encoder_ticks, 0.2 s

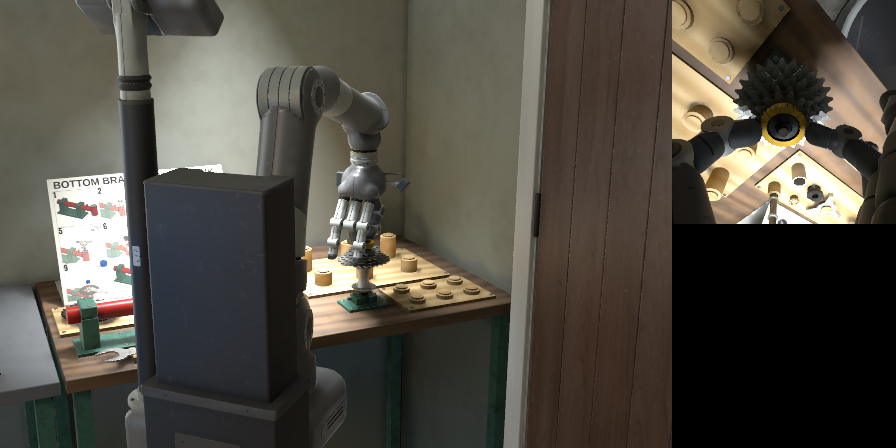R joints -11 14 -10 94 -22 86 160, 575 27 142, -1 0 -100, -100 7 1, 38, tips 0 -32 158, 30 99 175, 0 29 160, -30 95 176. Torso joints 561. Base. Camera -1137 -600 683, 89 36 -26, 37 -93 -1
1922,2209,1937,3122,1795,3022,3869,38,0,-32,158,30,99,175,0,29,160,-30,95,176,561,0,0,2048

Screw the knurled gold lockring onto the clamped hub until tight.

1942,2207,1961,3123,1787,3022,3673,45,0,-36,158,30,99,175,0,33,160,-30,95,176,561,0,0,2048
